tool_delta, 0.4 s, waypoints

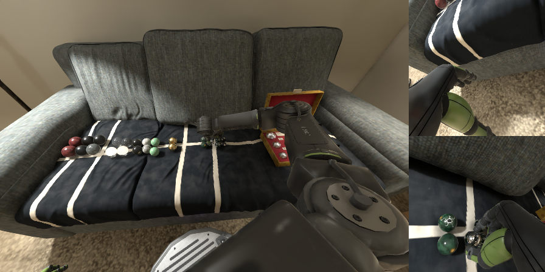R 39 546 508, 0 100 1, 47 -1 88, 15, tips 15 26 124, 15 67 125, 7 43 64, -10 42 57, -21 41 52. L -425 607 -44, 0 100 0, 50 0 -87, 96, tips 15 12 123, 21 -106 124, 4 -106 125, -13 -107 122, -28 -104 102. Base. Head -30 45. Camera 580, 0 71 71, 100 0 0

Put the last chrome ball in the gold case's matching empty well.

R434506465500500503485t501511497i502488497m500501498r499501499l500500500 L500500500 B500500500
